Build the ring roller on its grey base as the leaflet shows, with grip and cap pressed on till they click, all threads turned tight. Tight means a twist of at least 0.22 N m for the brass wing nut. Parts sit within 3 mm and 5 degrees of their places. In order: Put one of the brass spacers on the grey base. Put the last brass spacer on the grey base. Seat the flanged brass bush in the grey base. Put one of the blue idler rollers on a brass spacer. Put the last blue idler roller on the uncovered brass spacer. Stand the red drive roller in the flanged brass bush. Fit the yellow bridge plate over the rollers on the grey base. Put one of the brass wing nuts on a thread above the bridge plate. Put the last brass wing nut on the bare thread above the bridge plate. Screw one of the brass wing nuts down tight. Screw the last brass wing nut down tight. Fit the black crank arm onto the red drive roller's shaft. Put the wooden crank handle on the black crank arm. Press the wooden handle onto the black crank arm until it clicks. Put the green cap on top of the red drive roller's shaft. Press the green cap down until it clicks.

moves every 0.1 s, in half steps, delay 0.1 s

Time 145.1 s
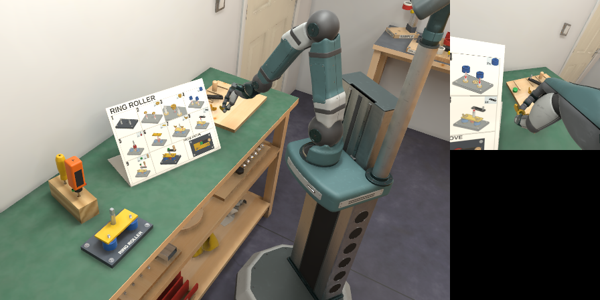C538 R513740627454588489481502598004t515534624i516560625m507545563e582624567

R438480376498466501500
R436484376498464501500
R433488375498464501500
R431490374498464501500
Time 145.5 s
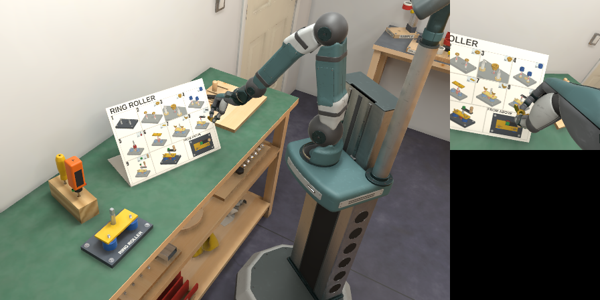C538 R501736601458588478458502591004t515534624i516560625m507545563e585622558

R429492374498464501500
R428496377500464500500
R428500377500466500500
R427504375498468501500
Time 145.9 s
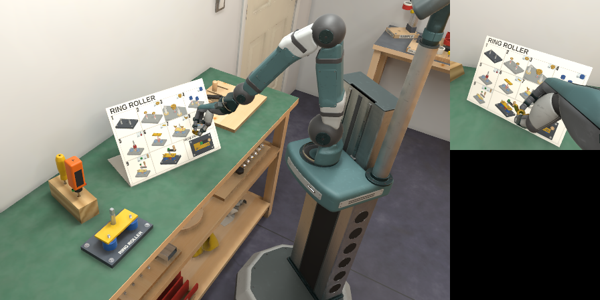C538 R488735576466589468435502576004t515534624i516560625m507545563e582622556

R427504375498468501500
R427504375499470502500
R428506377499472502500
R428506377498474501500
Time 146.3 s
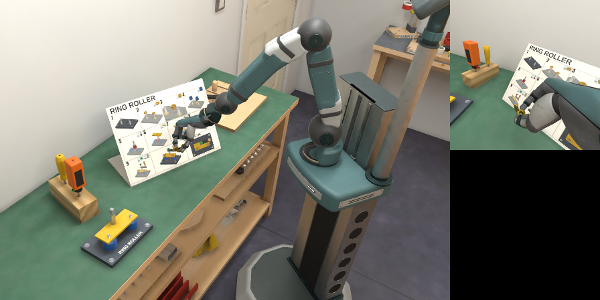C538 R473735551474588461420503559004t515534624i516560625m507545563e571625553

R428506378498476501500
R426508379498476501500
R425508381501478502500
R423508384499480502500
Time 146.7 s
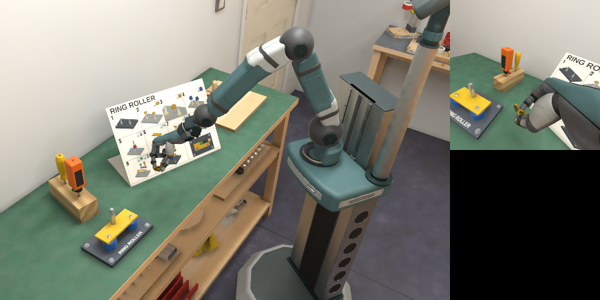C538 R458737526482588457410503544004t515534624i516560625m507545563e558630546

R421508384498482501500
R421510384498484501500
R423512384498484501500
R430520384499486502500
